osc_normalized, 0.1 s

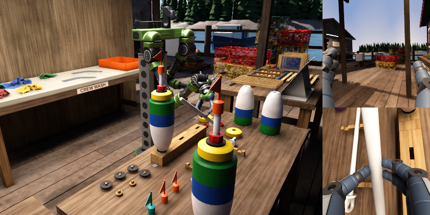R 635 -433 208, 20 -59 -79, -98 -13 -15, 15, tips 0 -17 144, 12 15 146, -12 15 146. L 178 441 231, -39 84 38, 88 46 -12, 126, tips 0 75 145, 12 -74 147, -12 -74 147. Base. Camera 1281 -1600 726, -60 73 -34, 78 63 -1

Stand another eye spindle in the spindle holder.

[-0.105, 0.083, 0.129, -0.194, 0.000, -0.034, 1.00, 0.000, 0.000, 0.000, 0.000, 0.000, 0.000, 0.000, 0.000, 0.000, 0.000, 0.000, 0.000, 0.000, 0.000, 0.000, -1.00, 0.000, 0.000, 0.000, 0.000, 0.000, 0.000, 0.000, 0.000, 0.000, 0.000, 0.000, 0.000]
